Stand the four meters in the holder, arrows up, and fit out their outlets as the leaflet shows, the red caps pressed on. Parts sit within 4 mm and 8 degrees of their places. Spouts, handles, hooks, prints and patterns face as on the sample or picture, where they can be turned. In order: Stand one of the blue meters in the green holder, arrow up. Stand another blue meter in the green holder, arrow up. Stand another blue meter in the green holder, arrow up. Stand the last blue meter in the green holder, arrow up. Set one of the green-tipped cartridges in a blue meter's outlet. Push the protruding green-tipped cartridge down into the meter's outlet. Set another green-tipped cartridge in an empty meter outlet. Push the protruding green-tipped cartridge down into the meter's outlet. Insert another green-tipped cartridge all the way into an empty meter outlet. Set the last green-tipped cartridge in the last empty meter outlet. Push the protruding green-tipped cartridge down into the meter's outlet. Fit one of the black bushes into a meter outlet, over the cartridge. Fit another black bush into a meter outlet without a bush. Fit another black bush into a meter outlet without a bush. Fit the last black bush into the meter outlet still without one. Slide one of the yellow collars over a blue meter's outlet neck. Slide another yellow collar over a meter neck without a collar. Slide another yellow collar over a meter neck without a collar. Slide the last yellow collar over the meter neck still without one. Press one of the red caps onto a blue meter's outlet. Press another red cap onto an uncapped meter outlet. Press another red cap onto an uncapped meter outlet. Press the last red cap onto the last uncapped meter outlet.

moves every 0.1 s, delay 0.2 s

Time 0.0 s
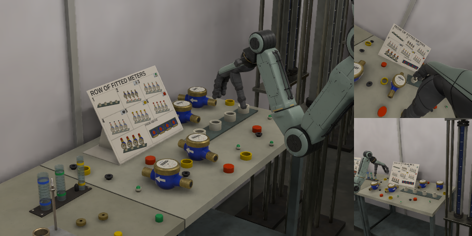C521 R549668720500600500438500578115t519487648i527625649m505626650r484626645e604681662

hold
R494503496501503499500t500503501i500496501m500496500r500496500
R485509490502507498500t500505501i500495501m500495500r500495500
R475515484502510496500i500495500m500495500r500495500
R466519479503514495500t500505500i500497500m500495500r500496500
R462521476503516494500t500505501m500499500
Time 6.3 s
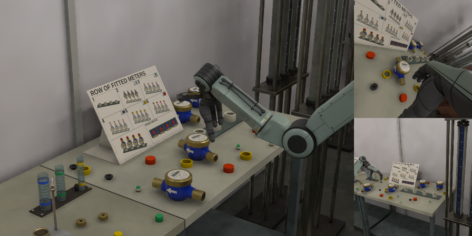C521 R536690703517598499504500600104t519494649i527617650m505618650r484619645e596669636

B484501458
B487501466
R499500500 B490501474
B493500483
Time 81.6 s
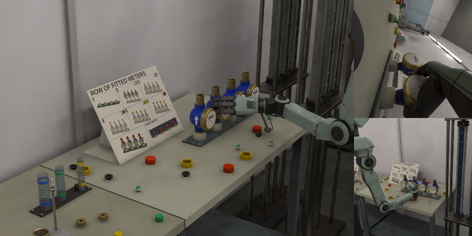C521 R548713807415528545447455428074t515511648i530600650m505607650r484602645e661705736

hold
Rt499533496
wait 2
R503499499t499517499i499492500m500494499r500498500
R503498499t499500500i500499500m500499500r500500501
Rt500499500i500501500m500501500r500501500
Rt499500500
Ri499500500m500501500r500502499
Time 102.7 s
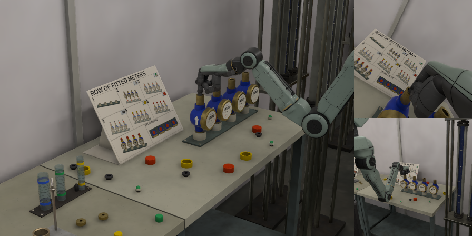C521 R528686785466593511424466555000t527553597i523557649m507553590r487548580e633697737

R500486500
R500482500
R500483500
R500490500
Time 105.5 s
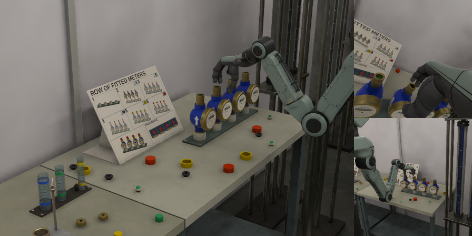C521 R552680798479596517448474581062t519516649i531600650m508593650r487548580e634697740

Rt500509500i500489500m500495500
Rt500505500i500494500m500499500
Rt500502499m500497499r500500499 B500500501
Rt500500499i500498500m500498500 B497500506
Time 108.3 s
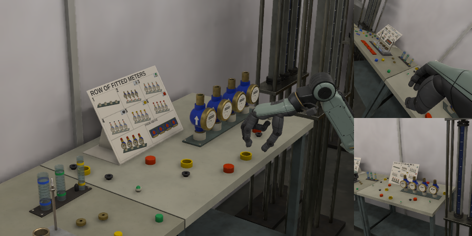C521 R566680650473596499406474524031t520532649i531581650m508581650r487548579e665697663

R500500500500501500500 B519500512
B526500518
B532500522
R499501499 B538501526
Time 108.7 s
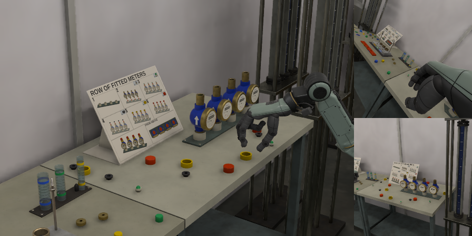C521 R560680649473596498406474523031t520532649i531581650m508581650r487548579e661697663

B544501530
B550501531
B554502533
B557502536
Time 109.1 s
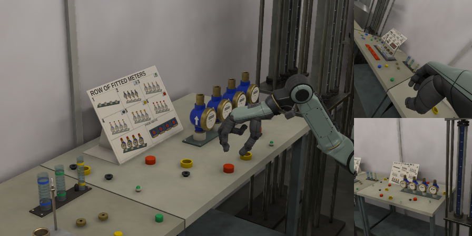C521 R545680640473596496405474516031t520532649i531581650m508581650r487548579e646697662

B559502535
R500500499 B561502536
B562503537
B561503537
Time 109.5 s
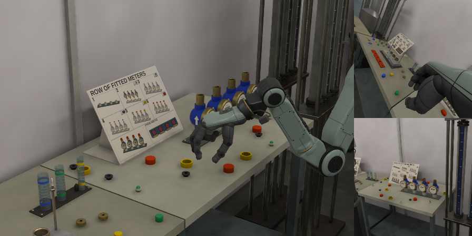C521 R523680627474596494404474506031t520532649i531581650m508581650r487548579e622697660

B560503534
B558502532
B555502530
B551502529
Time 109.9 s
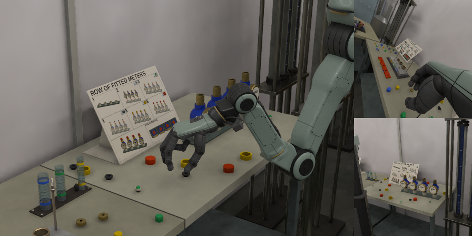C521 R502680610475596491403474495031t520532649i531581650m508581650r487548579e597697654

B546502526
B540502521
B535501517
R501499502 B528501513
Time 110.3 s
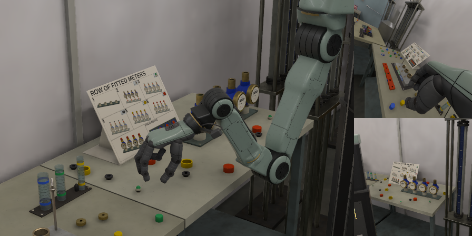C521 R487680595476596489404475486031t520532649i531581650m508581650r487548579e577697647

B521501511
B513501508
B506501503
hold
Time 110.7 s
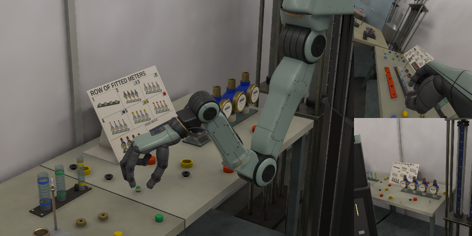C521 R479680588477596488405475482031t520532649i531581650m508581650r487548579e565697642

hold
hold
hold
R498505511500504499500 B500500500
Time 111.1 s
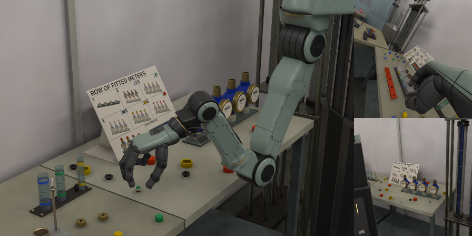C521 R479680588476596488405474482031t520532649i531581650m508581650r487548579e564697642

R498510524501509498500
R497514535501513498500
R496516542501516497500
R496518544502517496500
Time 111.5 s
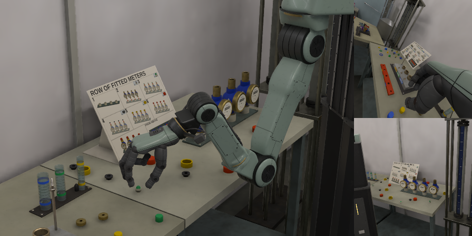C521 R478683595477597490403476491030t520532649i531581650m508581650r487548579e565698644

R495519544502518496500
R495519544501518497500
R495518545501517497500
R496518545501517496500
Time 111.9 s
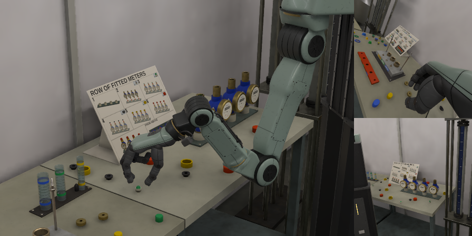C521 R476691615481598497403482516030t520532649i531581650m508581650r487548579e568700650

R495519545501517496500
R495519544501517496500
R495518544500518496500
R495518545500518497500
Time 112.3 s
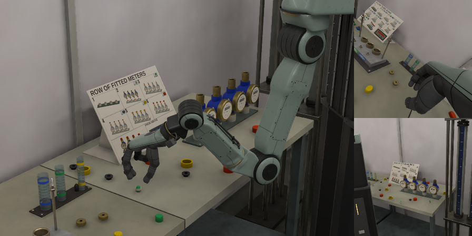C521 R474700635487599502410487541030t520532649i531581650m508581650r487548579e570702655

R495518546500517497500
R495518545499517497500
R495518544499517497500
R495521543499516497500
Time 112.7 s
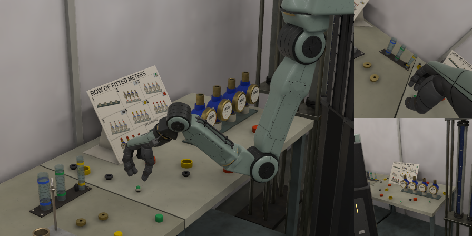C521 R472708655493600503423493564030t520532649i531581650m508581650r487548579e570702660

R496522541499515497500
R498522528500511498500
R498520514501506499500
R499512504501502500500
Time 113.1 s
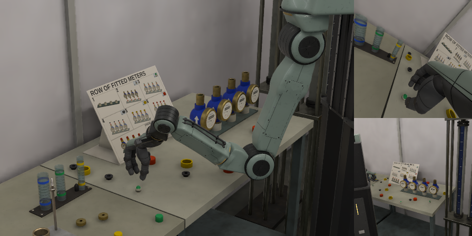C521 R471718674498600501441498580030t520532649i531581650m508581650r487548579e568702664

R500504500
hold
hold
hold
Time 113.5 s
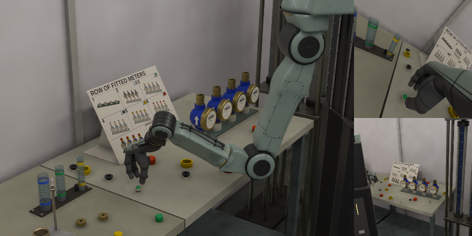C521 R471722676499600502443498582030t520532649i531581650m508581650r487548579e569702665

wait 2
R500509498
R500517496t500501500i500498500m500498500
R500519496t500504500i500495500m500495500
R500517498t500504500i500495500m500495500
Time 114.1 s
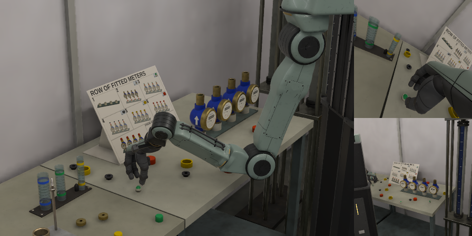C521 R470724676499600502443497582030t520532649i531581650m508581650r487548579e569703665

R500510500t500504500i500494500m500495500
Rt500504500i500494500m500495500
Ri500494500m500495500
Rt500504500i500494500m500495500
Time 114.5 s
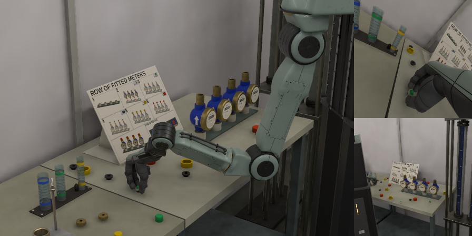C521 R470731674499600502443497582021t520536649i531575650m508576650r487548579e572703665

Rt500504500i500494500m500495500
Rt500499500i500494500m500500499
Rt500504499i499498499m500498499
Rt500508497i499498498m500497498r500500497
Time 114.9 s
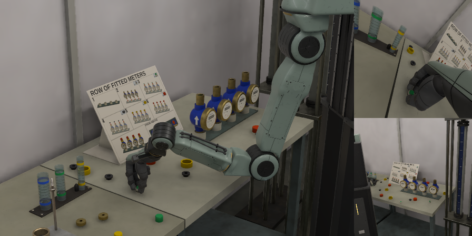C521 R470731675499600502443497582012t520538649i531568651m508571650r487548579e572703666

Rt501509498r500500496
hold
R500498501i499496499r500500497
R501487503r500500497
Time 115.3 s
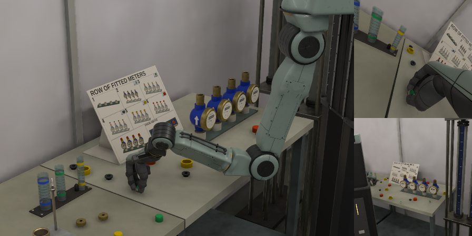C521 R470731675499600502443497582011t520539648i531568650m508570650r487548577e572703666

R504477507m500496499r500500497
R510474520r500501497
R516476534t501508498r500501497
R519479541501500501500t501509497m499496498r500501497
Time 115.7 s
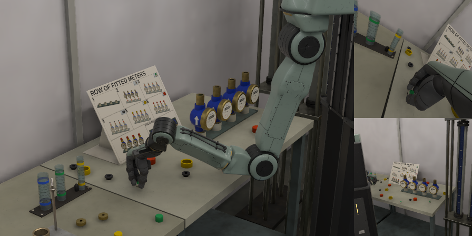C521 R471725676498600502443497582011t520539649i531568650m508571650r487548573e571703666

R520481543t501510497i499495498m499495498r500501497
R520481544
R520481543r500501498
R521481543501500500500r499502499
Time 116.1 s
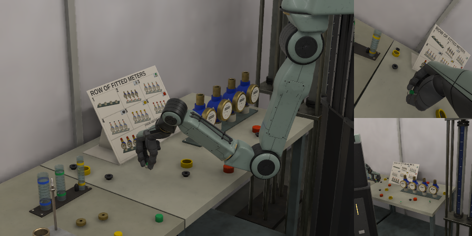C521 R479715693497600503443496582010t520540648i531568650m508570650r487550569e575704670

R521481544
R520481544502500500500
R520480544
R520481543
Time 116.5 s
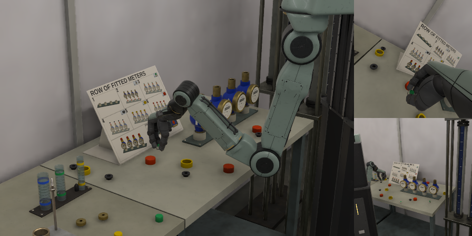C521 R488707713497600503443496582010t520540648i531568650m508570650r486552567e577704675

R521481544501500500500
R521481544
R520481544502500500500
R520481543
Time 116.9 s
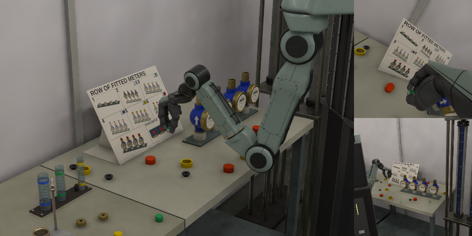C521 R497698733496600504442495581010t520540648i531568650m508570650r486552567e575704682

R520481543
R520480543501501501500
R521480544
R521481544501500500500
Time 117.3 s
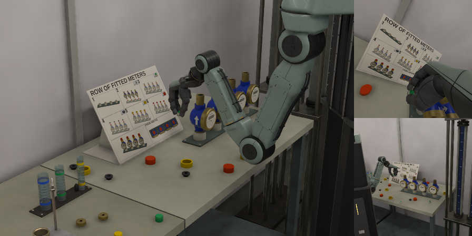C521 R506690752496600505442493581010t520540648i531568650m508570650r486552567e571701692

R520482543
R521482543501500500500
R523483543
R526485543
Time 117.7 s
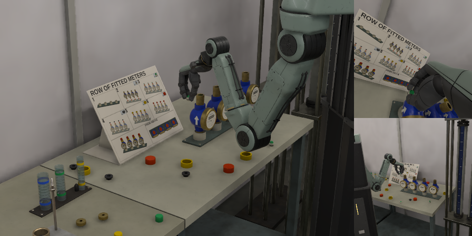C521 R516681772495600506442493581010t520540648i531568650m508570650r486552567e570696707

R528488542500501499500
R530492541499501499500
R532496539498501499500
R533502536498501499500
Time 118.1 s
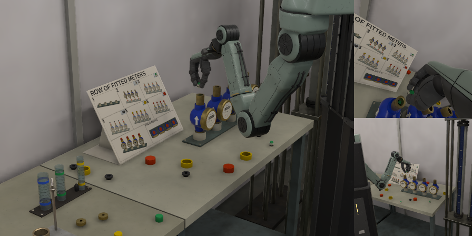C521 R527675791496600506442493581010t520540648i531568650m508570650r486552567e573689722

R532507532498500498500
R523513521498500498500
R512516511
R504511504t500509497
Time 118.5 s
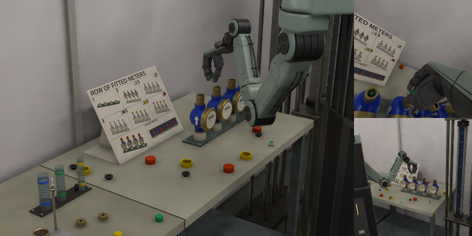C521 R542675808498600501443498582010t520540648i531568650m508570650r486552567e580684732

hold
hold
hold
hold
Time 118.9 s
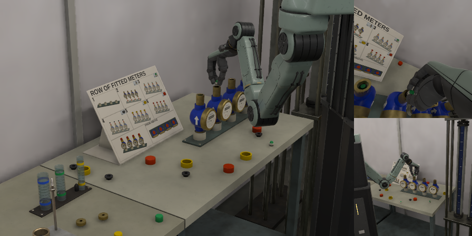C521 R545680811499600501443499582010t520540648i531568650m508570650r486552567e582685731

hold
hold
R500500499501500500500
R500500498503500499500
R499501498503500499500
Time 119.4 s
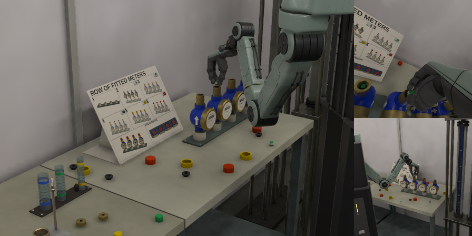C521 R545680811499600501443499582010t520540648i531568650m508570650r486552567e582685731

R498501498503500499500
R499500498503500499500
R499500498503500499500
hold
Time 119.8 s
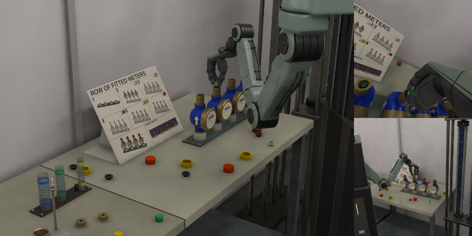C521 R545680810500600505443496582010t520540648i531568650m508570650r486552567e581687729

R500500499
hold
hold
hold
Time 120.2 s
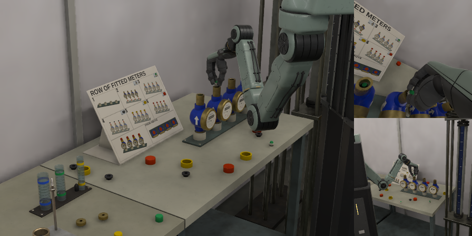C521 R544680810501600508443494582010t520540648i531568650m508570650r486552567e581688728

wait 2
R500501500
R500502500
R500503500
R500503500
R500503500
R500503500
